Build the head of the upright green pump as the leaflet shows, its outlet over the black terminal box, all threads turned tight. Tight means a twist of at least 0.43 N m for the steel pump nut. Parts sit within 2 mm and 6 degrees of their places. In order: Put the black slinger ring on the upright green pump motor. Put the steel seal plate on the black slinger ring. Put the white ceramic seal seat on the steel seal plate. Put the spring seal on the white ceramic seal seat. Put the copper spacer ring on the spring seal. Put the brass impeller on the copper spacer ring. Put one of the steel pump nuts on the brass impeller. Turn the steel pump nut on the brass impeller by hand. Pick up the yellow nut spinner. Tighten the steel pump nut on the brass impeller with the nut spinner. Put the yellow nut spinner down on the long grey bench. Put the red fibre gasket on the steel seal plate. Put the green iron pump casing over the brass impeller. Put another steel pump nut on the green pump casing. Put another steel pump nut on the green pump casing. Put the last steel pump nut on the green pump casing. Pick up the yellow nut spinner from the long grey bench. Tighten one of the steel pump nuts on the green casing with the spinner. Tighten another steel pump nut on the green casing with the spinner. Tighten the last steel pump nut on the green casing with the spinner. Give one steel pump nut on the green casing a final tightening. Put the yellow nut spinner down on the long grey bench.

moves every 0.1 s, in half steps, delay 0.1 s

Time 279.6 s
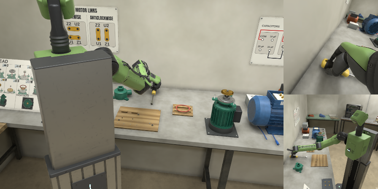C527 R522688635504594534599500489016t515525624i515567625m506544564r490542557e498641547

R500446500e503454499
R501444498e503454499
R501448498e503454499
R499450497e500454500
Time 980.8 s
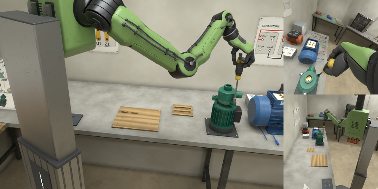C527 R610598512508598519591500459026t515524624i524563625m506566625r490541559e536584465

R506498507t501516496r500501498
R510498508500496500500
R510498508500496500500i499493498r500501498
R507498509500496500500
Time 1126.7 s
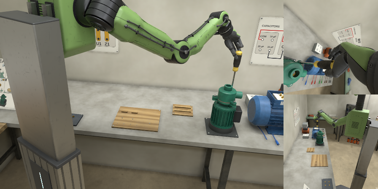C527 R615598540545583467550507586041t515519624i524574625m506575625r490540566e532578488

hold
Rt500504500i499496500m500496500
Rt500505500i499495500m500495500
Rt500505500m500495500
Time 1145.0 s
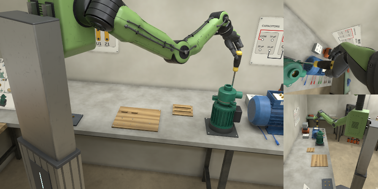C527 R615598540545583467550507587041t515519624i524574625m507575625r490540566e532578488

hold
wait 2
Rt500505500i500495500m500495500
hold
Ri500495500m500495500
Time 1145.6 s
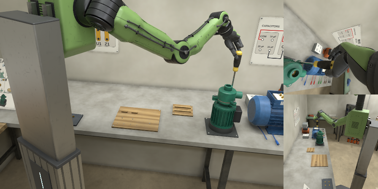C527 R615598540546583467549507587036t515521624i524572625m507573625r490540566e532578488

Rt500504500i500495500m500495500
Rt500504500i500495500m500495500
Rt500499500i500497500m500498500
Rt501507498i499497499m499498499r500500499
Rt502516496i499495498m499495498r500500497
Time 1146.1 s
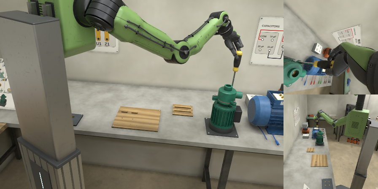C527 R615598540546583467549507587030t515523625i524567626m507568626r490540566e532578488

Rt502522494i499492497m499492497
Rt501519495r500500497
Rt501519495i499490498m500490497r500500497
hold
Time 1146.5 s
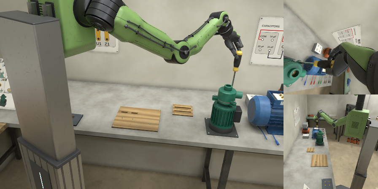C527 R615598540546583467549507587027t515526624i524567625m506568625r490540563e532578488

Rr500501497
Rr500501497
hold
R500500500502504505500r500501497
R502500501506512511500
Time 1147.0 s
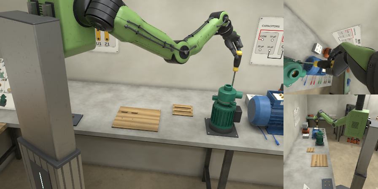C527 R615598540546583467549507587027t515525624i524566625m506568625r490541558e532578488

R504498500512524520500
R507498498518538526500
R510498497523548530500
R508498495525552529500
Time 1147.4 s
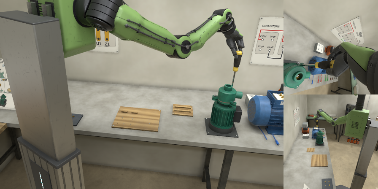C527 R616598540529590468562507578027t513525624i524565625m506567625r490542556e535572491

R507498494527554525500t506520495m500492497r500501499
R505498491529556520500
R504498491528554517500t511520495m500492497
R504498491524550511500
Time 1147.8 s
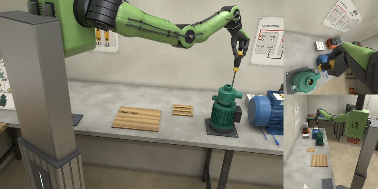C527 R616598540502598481586508551025t507526623i525564625m506567625r490543556e538563493

R501498492517536506500t517519495m499491497
R500498494509518504500t515521495i497491498m499488497
R500500496502506501500t507518495m499487497
Rt500515496
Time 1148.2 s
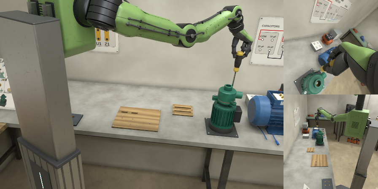C527 R616598540493600495595509529018t519531623i524561625m506567624r490543555e538562492

Rt499516495i499493497m500487495
R499500497502506501500
R499500497507516503500
R500500496516532504500t499518495i499495499m500487496
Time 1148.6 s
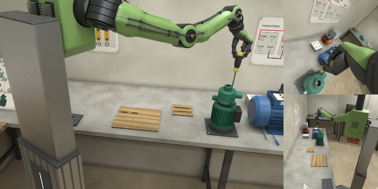C527 R616598539493600495596508528017t518530624i523559624m506566625r490543555e538563492

R500500494525548503500
R499502491532558501500
R497504490535560498500
R497504490538558495500t505520493i500498499
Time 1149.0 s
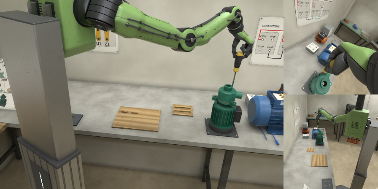C527 R616597539492599514600508499018t513529624i523557624m506566625r490543555e538567489

R495508492542554490500
R493510491544548487500t510520493m499487495
R493510491542538486500t513520494
R494510493530524488500
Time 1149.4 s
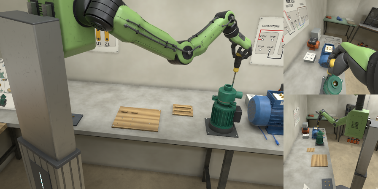C527 R616597539510590543593507465017t508530623i523557624m508568626r490543555e535579482

R496508499515510495500t506513496i499496499m498484495
Rt498505499i499495499m499496500
Rt497504499i499494498m500498501
R499498502t496491505i501500502m501503505r500497511
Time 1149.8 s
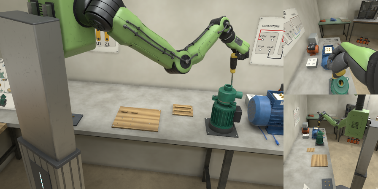C527 R616598538519583553589507456000t519545620i523556624m506552621r490543555e533585477

Rt497493504i501500501m501502503
Rt498496503i501498501m500499502
R500494500t499491501i500508500m500508500
R501476503496498500500t500484500i500517500m500517500
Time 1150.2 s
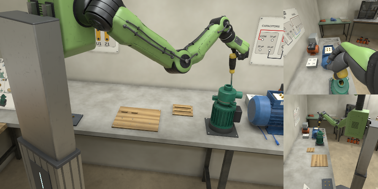C527 R616598538519583553589507456001t515539624i524555625m507554625r490540566e533585477

R500460504490492503500t500476500i500520500m500521500
R499458504481484504500t500481500i500519500m500519500
R495466502475478503500
R493476497473474503500
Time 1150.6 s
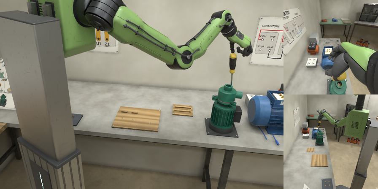C527 R616592539515586548592506461043t515517625i524575625m507575625r490540566e535580480

R490482494472472500500
R487488495473472498500
R485492494475472499500
R485494494475472497500
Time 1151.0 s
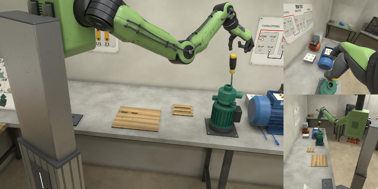C527 R614588537507594532598500479053t515513624i524581625m507581625r490540566e536576482

R485496494476470495500
R486498492477470493500
R482498491477470493500
R477498487476472491500
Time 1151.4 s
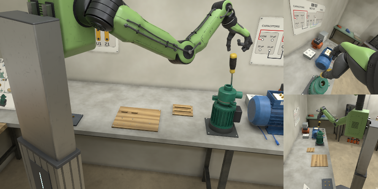C527 R611587535505599516600495500054t515513624i524581625m507581625r490540566e536577482

R473498486480474490500
R470498482486486492500
R471498480493496497500
R482500487
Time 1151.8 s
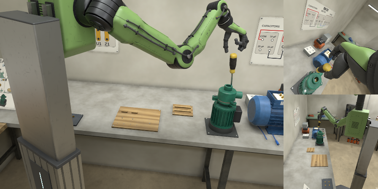C527 R606587531510599503598489518054t515513624i524581625m507581625r490540566e534581479

hold
hold
hold
hold
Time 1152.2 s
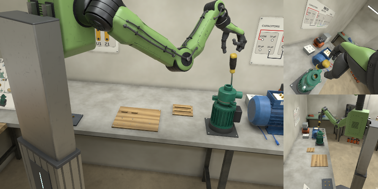C527 R603587529510599502598489518054t515513624i524581625m507581625r490540566e534583477

R507510503499496497500t500503500i500499500
R516522504498492495500t501508499i500497500m500498500r500500499
R518530505497490492500t500502500r501500500
R515532506495488490500t500506500i500497500m500497500r500500499
